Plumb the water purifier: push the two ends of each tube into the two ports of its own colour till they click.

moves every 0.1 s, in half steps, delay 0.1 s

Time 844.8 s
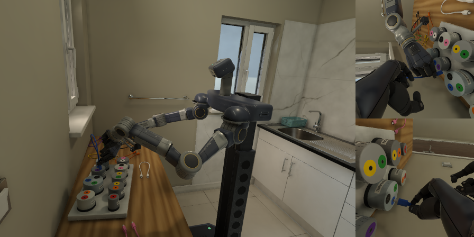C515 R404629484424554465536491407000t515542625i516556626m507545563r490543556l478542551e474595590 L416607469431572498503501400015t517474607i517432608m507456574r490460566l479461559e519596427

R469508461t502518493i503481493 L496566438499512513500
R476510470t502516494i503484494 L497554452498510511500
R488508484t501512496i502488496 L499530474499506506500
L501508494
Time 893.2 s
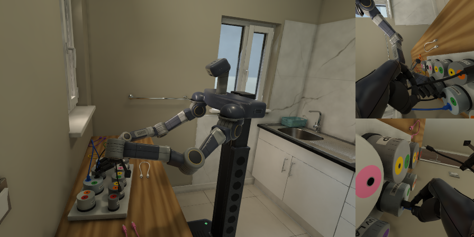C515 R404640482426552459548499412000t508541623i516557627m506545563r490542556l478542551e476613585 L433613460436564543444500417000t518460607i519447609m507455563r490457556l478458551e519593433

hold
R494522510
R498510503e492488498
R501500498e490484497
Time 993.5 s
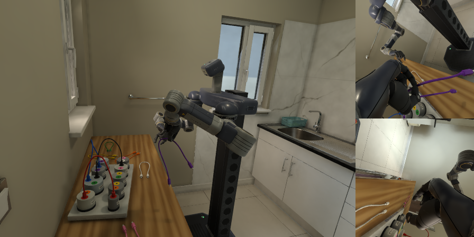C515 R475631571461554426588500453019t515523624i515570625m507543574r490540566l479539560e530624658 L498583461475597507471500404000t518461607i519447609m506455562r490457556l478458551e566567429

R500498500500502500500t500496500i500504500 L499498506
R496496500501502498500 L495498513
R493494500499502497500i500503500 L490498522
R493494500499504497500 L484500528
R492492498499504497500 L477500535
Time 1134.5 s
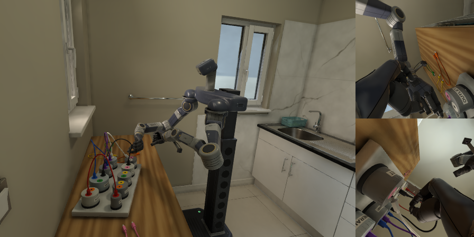C515 R433634535443522421582514445000t514541623i518552625m506544568r490541561l478540555e486626649 L465622546412547506493500400015t517474606i517432608m507456574r490459566l478461560e544593449

hold
Le505512503
Le514530508
Le518542513
Le519548515
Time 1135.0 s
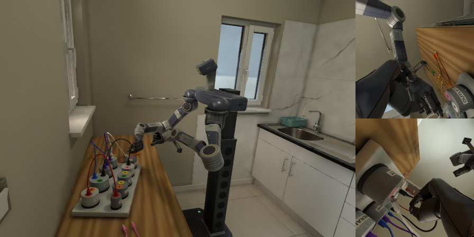C515 R433634535443523421582514445000t514541623i518552625m506544568r490541561l478540555e486626649 L465622546412547506493500400015t517474606i517432608m507456574r490459566l478461560e545597450

Le520550521
R502496501 Le519550523
R506480506501500498500e490486510 L494492499e500524512
R513462514502500497500e488480521 L484482495499500497500e476490498
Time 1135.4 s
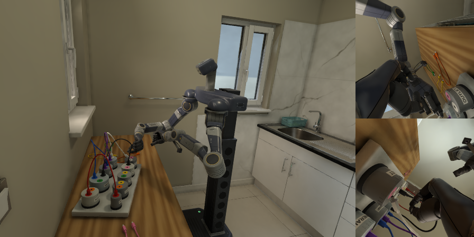C515 R433634535443523421582514445000t514541623i518552625m506544568r490541561l478540555e485626649 L465622546412547506493500400015t517474606i517432608m507456574r490459566l478461560e550607454

R523466532504502493500e504484533 L475472495499500495500e460466489
R535484548507506488500e524492542 L470468492500500493500e457456487
R541494553508506486500e534494545 L467464493500500493500
R542496554508506486500e537494544 L467462493500500496500
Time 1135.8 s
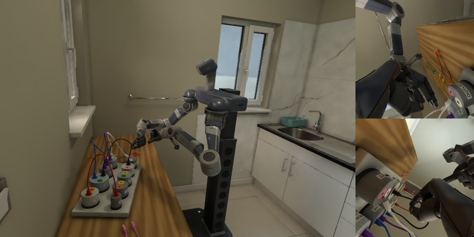C515 R438629542443528423582511444000t514541623i518552625m506544568r490541561l478540555e487623656 L460617544414550506493500400015t517474606i517432608m507456574r490459566l478461560e543602453

R541498556508506486500e537492544 L467462493500500496500
R541498556509504484500 L467462490499500495500
R542498554509504484500 L467462490499500495500
R541496553508506486500 L468464491500500496500
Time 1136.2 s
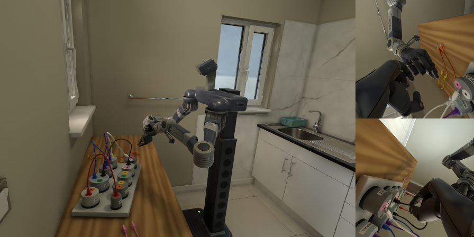C515 R447629554443539427580506441000t514541623i518552625m506544568r490541561l478540555e496621666 L452610543416554506493500400015t517474606i517432608m507456574r490459566l478461560e535592451

R539496552508506486500e542486536 L472468493500500496500
R538498547507504488500e537484533 L478474494500500496500
R524498530505502491500 L489486496
hold
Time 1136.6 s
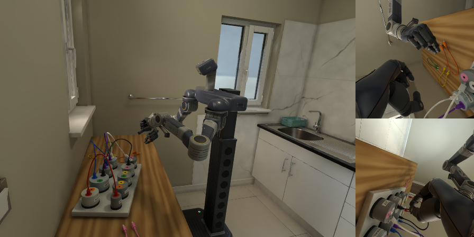C515 R456629566445549432578501437000t514541623i518552625m506544568r490541561l478540555e506618675 L445603541418558506493500400015t517474606i517432608m507456574r490459566l478461560e529585452

hold
R501500498
hold
L503498502
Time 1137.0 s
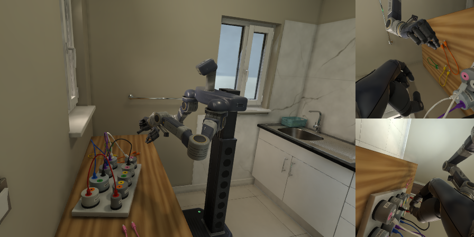C515 R456629566446550433578500437000t514541623i518552625m506544568r490541561l478540555e506618675 L445603541418557506493500400015t517474606i517432608m507456574r490459566l478461560e529585452

L497500498501494503500t500503500i500497500
L481506489501482505500
L465512480504470509500
L452514475508458514500
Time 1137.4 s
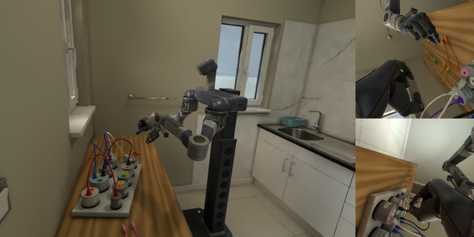C515 R456628566446550433578500437000t514541623i518552625m506544568r490541561l478540555e506618675 L440604538416554496505501400019t517477606i517429608m507456574r490459566l478461560e528588453

L445516471509452517500
L442516469509450517500
L446514469507454516500
L457512475506460513500
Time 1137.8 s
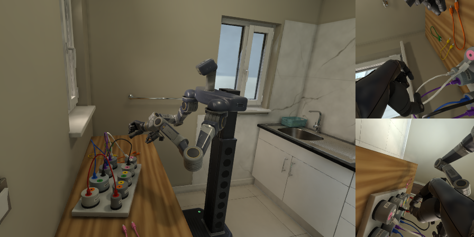C515 R456629566446550433578500437000t514541623i518552625m506544568r490541561l478540555e506618675 L429607532416547473535510407020t517477606i517429608m507456574r490459566l478461560e525603460

L471508483504472509500
L487504490501486505500
hold
hold
